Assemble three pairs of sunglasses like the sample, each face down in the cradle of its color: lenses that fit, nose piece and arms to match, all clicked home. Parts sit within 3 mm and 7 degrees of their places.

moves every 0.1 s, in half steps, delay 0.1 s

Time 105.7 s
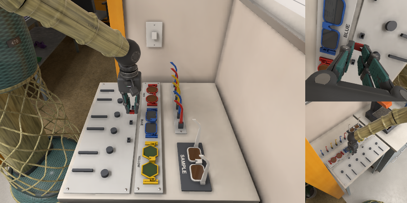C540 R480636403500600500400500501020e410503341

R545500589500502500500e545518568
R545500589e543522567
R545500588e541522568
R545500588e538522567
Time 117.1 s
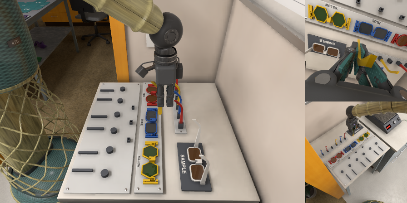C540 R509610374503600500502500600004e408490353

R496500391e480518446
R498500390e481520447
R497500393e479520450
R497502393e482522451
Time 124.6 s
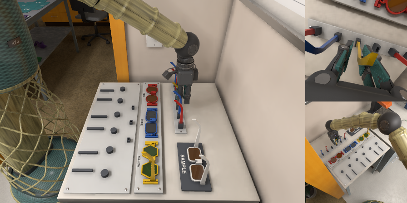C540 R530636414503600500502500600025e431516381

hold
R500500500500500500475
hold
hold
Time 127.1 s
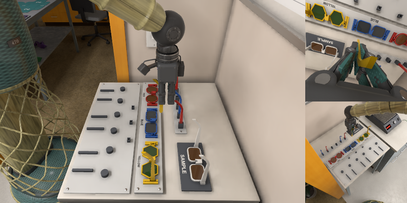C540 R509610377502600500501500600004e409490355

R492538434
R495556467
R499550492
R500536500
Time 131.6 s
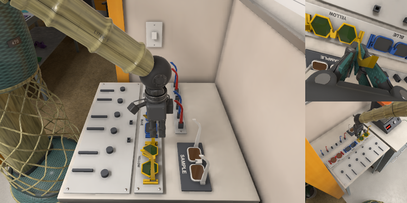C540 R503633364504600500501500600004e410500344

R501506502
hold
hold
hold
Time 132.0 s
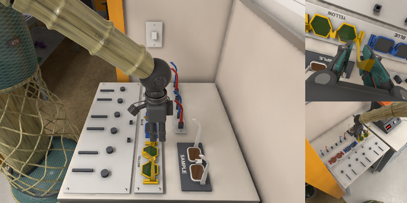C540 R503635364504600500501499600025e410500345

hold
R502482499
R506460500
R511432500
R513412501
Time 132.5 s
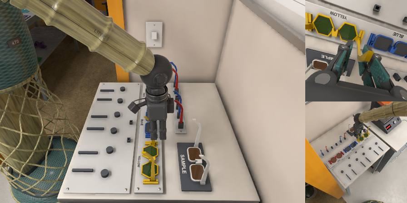C540 R504631364504600500502499600025e409498345

R518396501e472460501
R522400506e477468503
R539432532e506488526
R558470563e538512549
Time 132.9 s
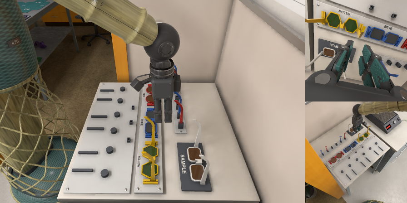C540 R507610364504600500502499600025e404490345

R570496581498502501500e554528562
R569508584
R557518572
R543530552
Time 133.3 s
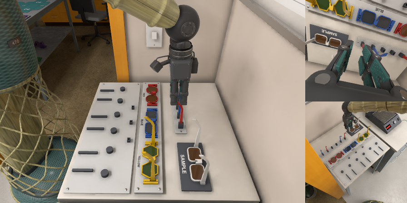C540 R521606379503600500502500600025e414495358

R528550527
R515566509500500500500
R506574500
R504572498e520544496
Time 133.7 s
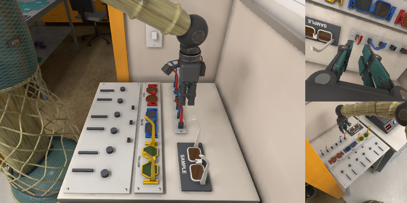C540 R528616387503600500503500600025e422504365

R504570500
R504566500
R503550501
R503532501
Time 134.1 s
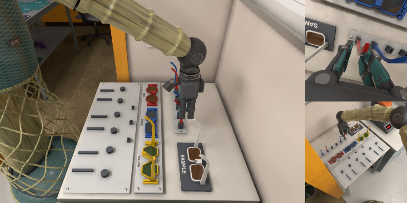C540 R529632386503600500502500600025e426514365

R502512499
R500504500
hold
R498500501
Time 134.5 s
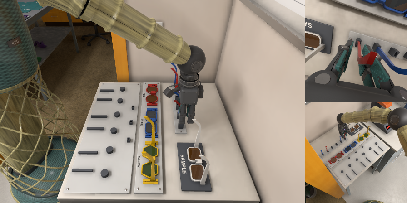C540 R529636386503600500502500600025e427516365

R498500501500500500475
hold
hold
hold
hold
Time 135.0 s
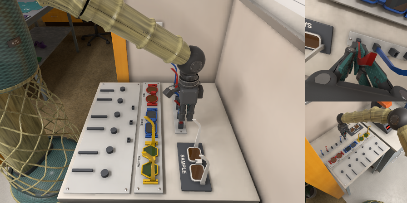C540 R529636386503600500502500600004e427516365

hold
R502490499
R503480501
R503466501
R500456500
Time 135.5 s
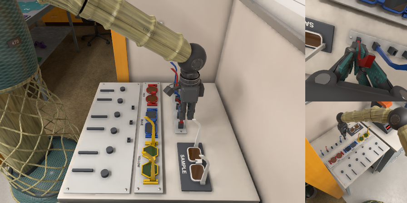C540 R530634386503600500502500600004e427515365

R500440500
R498430501e482464492
R487424501
R474426500
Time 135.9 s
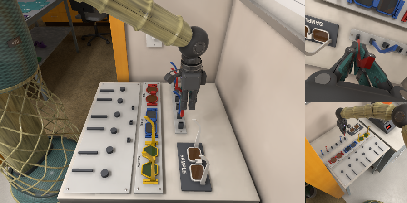C540 R529620386504600500503500600004e424508365

R446444505
R424468514
R431486543e468450502
R453496575
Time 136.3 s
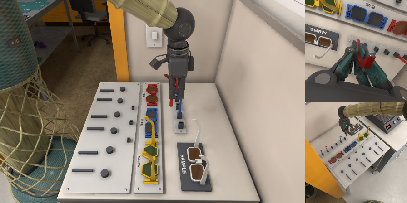C540 R517610389504600500503500600004e415494363

R470504596500498504500
R480504603
R482508598502500504500
R482518587502500504500
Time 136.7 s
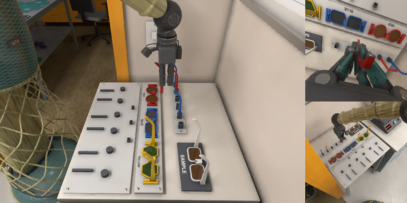C540 R511610409502600499502501600004e415488372

R489538558e518516529
R497552529e522528511
R499548509
R498534501
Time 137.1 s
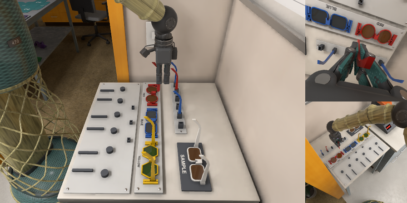C540 R509619420500600500502500600004e419491379

R500514500
R498504501
hold
hold
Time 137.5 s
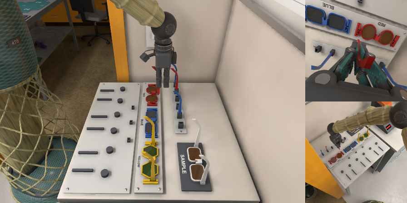C540 R508622420501600500502500600004e420494380

hold
R500500500
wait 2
R499500498
hold
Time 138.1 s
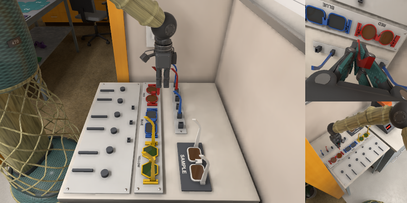C540 R509622420501600500502500600004e420494380

hold
hold
R492516501499500498500
R482532503498500496500
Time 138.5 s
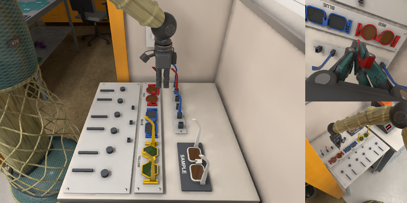C540 R508623420501600500502500600004e420494380

R477538503498498496500
R479536502498498496500
R486530502
R494522500
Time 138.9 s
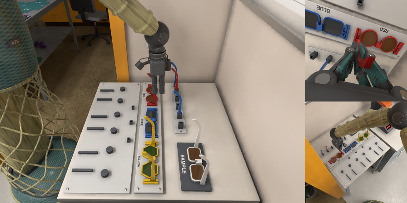C540 R504631420503600499501501600004e421494382

R498516501
R500516500
hold
hold
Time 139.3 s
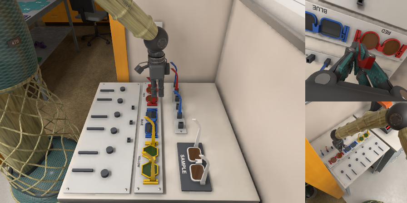C540 R504634420503600499501501600004e422496383

hold
R498518501
R498532501
R498536501
R500534500
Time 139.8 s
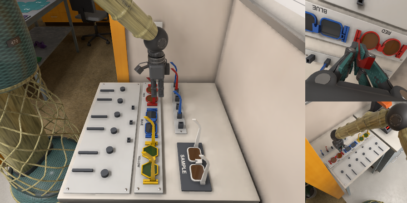C540 R504635420503600499501501600004e422496383

R500514500
R498496501e494492496
R498492501e494492496
R500492500e497494497
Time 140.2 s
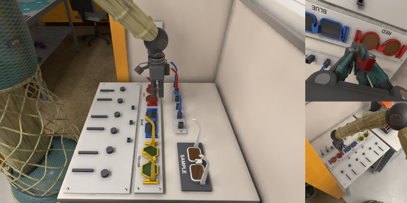C540 R504635420503600499501501600004e422496383

Re499498498
R501498502
hold
hold
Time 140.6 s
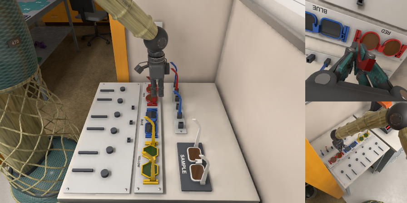C540 R504634420503600499501501600004e422496382

hold
R500498500
R500498500
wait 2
R498504501
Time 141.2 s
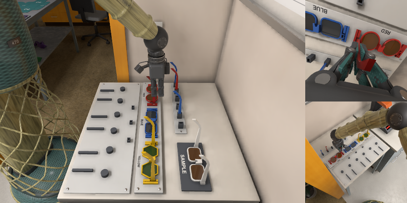C540 R504634420503600499501501600004e422495382

R500508500500500500519
R500508500
hold
hold
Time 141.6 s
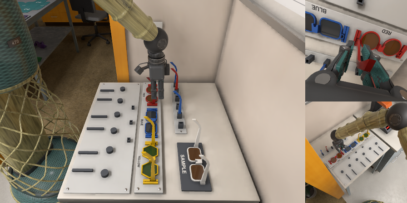C540 R504635420503600499501501600025e422496383

hold
hold
R503482501
R507460501
R511432500
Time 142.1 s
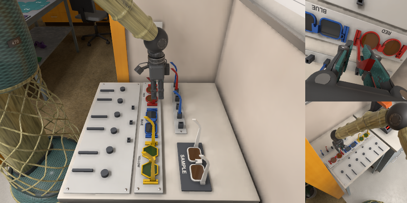C540 R504634420503600499501501600025e422495383

R513412501e475464486
R517398499e471460486
R521400504e475466493
R537428528500502500500e498492516
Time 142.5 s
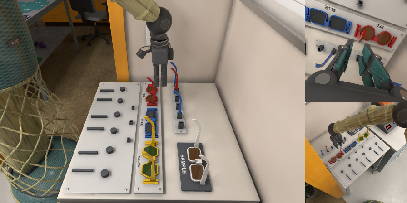C540 R507616420504600499501501600025e416488381

R556464557
R570494575
R572506581503502501500
R560518566
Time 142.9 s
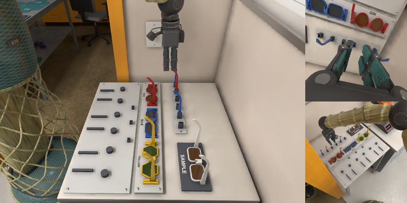C540 R518605430503600499502501600025e420490388

R542532545
R525552524e527550519
R512568508
R506576500
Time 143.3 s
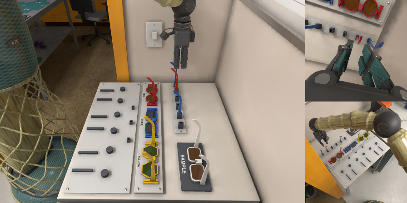C540 R528612441503600500503500600025e427503397

R506574498
R504570500
R505564502
R503550501
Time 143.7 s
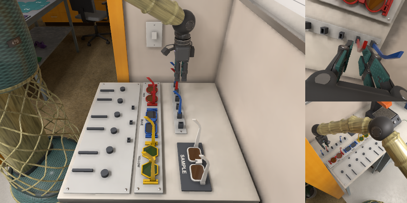C540 R529628441503600500503500600025e432512398

R502532499
R500514500
hold
hold
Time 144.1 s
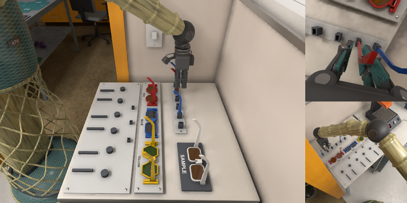C540 R530636441503600500503500600025e434517399

hold
R500500500500500500475
hold
hold
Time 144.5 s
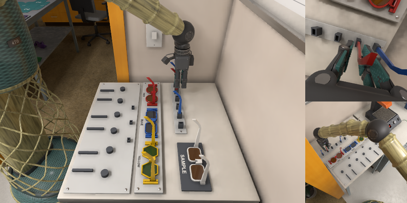C540 R530636441503600500503500600017e434517400

hold
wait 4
R502490499
R502480499e497494493
R502468499e494486492
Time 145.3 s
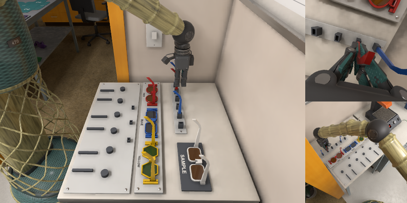C540 R530636441503600500503500600004e434517400

R500456500e491476495
R496442500e485462495
R483438501e479452491
R454450499e471436486
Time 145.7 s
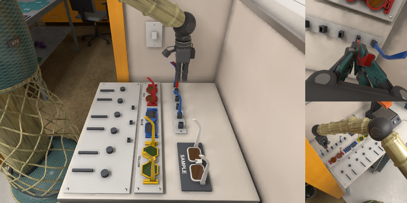C540 R530626441504600500503500600004e431512398

R425470503e463428485
R412486517e465434495
R419496533e473450507
R448502552500498504500e490478523
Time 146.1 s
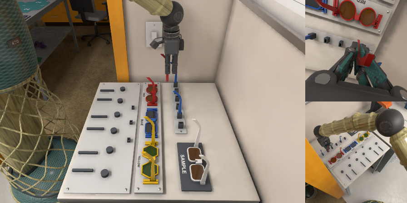C540 R516619442504600500503500600004e424497396

R477506559500496506500
R494514544
R498522520501500502500
R500514504
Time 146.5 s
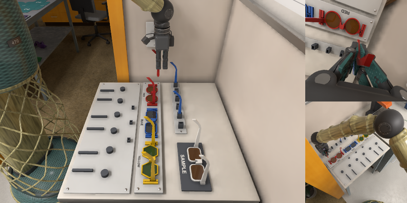C540 R509620453501600500501500600004e423495401

hold
hold
hold
hold
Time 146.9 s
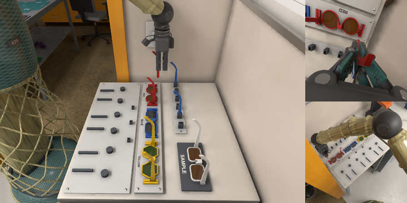C540 R509622453501600500501500600004e424496402

R489516500
R481532501497500499500
R477540501497500497500
R478536500497500497500
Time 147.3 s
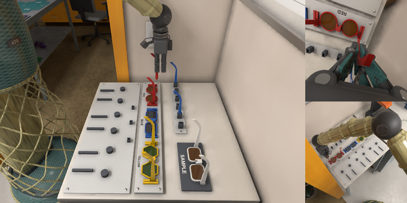C540 R507626454501600500501500600004e424496403

R486528502
R494520500
R499518498
R500516500
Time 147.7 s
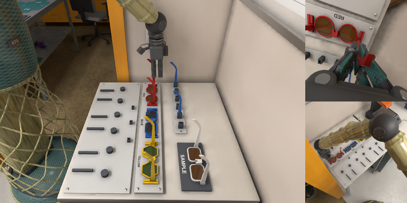C540 R504632454503600498501502600004e425497406

hold
R498502501
R498502501
hold
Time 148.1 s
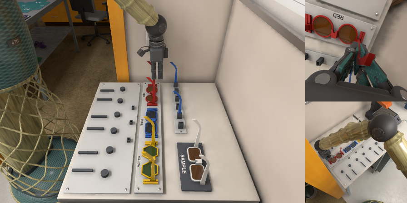C540 R504634454503600498501502600004e425498406

R498504501
R498518501e508516494
R498532501e514528488
R498536501e511524491
R498532501e507516497
